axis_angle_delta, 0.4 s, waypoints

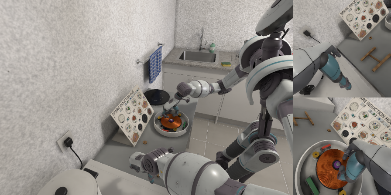R 509 -75 857, -10 -1 -100, 88 46 -9, 14, tips 24 34 133, 26 83 135, 8 54 93. L 519 484 954, 1 0 -100, -95 31 -1, 77, tips 22 8 153, 22 -125 154, 8 -54 93. Base. Camera 301 879 1702, 33 -76 -56, -93 -37 -4

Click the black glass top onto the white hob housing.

right position: 2.7 -5.4 0.1; rotation: 0.04 -0.72 0.70 1.1; gripper: 2.6; thumb: 0.0 -0.8 0.0; index: -0.1 0.8 0.0; middle: 0.0 0.1 -0.1
left position: 0.3 -9.7 -1.2; rotation: 0.99 -0.09 -0.10 0.1; gripper: 5.3; thumb: 0.0 -1.8 0.0; index: 0.0 1.7 0.0; middle: 0.0 0.0 -0.1
base: -0.1 0.0 0.0
